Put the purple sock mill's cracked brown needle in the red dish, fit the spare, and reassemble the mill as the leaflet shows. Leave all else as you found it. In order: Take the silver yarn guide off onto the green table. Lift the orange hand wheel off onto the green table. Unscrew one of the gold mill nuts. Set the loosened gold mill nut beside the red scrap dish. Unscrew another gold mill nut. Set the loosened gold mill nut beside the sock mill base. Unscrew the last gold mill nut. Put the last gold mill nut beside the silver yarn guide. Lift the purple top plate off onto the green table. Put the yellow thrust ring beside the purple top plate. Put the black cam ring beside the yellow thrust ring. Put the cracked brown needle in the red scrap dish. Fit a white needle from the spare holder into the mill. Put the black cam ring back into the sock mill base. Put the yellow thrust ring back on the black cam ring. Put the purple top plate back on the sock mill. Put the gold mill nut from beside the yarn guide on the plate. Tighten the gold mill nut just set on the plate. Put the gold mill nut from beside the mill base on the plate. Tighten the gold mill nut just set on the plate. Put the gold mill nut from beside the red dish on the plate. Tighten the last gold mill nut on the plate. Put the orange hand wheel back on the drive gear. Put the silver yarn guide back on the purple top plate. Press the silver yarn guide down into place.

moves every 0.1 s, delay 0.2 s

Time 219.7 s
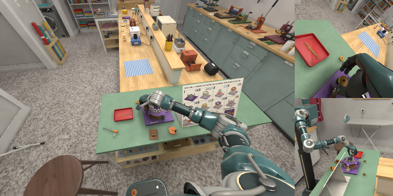C550 R497659361499600500449500586036t515520624i524572625m506572625r490540565l478540558e581606296 E490550

R504500521t499508500
R515499516t497507500l501499501
R523500506t494504499l501500500
R523500493t492500499
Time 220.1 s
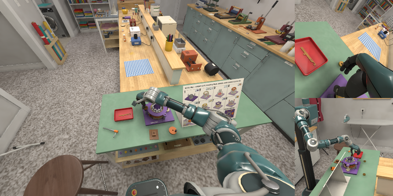C550 R494659368499600500449500586034t520523625i524572625m506572625r490540566l478539560e576605300 E490550

R517501483t493495500
R505501478t496491501
R495501478t499490502
R486500485t502493501
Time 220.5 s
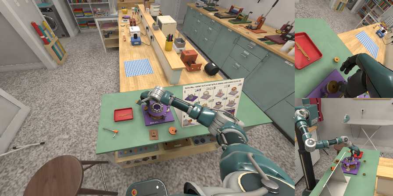C550 R501659366500600500449500586029t511528623i524572625m506572625r490540566l479539560e582605295 E490550

R480500493t504496501
R481500504t505499501
R483500512t506503500
R492499518t505508500
